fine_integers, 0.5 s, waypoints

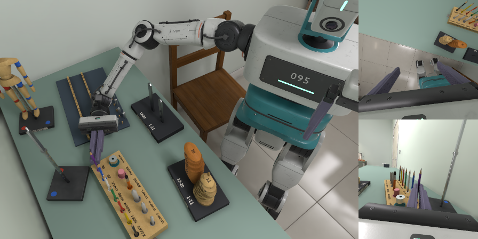R 530 -468 99, 81 58 0, 58 -81 0, 6. L 349 128 418, 0 0 -100, 0 -100 0, 128. Base. Camera 761 -12 884, -52 -31 -80, -51 86 0
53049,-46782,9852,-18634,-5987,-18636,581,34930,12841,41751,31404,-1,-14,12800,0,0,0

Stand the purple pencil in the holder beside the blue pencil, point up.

53047,-46782,8383,-18559,-5959,-18713,1582,34934,12844,41748,31406,0,-16,12800,0,-1,-2
